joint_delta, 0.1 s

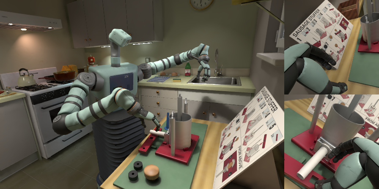R joints 49 49 -29 115 88 -87 66, 495 -111 99, -13 31 -94, 92 40 0, 49, tips 13 8 104, 18 70 106, 3 70 105. L joints 80 92 -53 97 141 -75 28, 509 301 262, -15 -31 -94, -91 42 0, 39, tips 13 -13 104, 18 -65 106, 4 -65 105. Torso joints 226. Base. Camera 976 -551 448, -74 61 -28, 65 76 -6

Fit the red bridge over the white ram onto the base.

R493500490508482498499501t500500500m500500500 L500500500500500500500501t500500500i500499500m500499500 B500500500
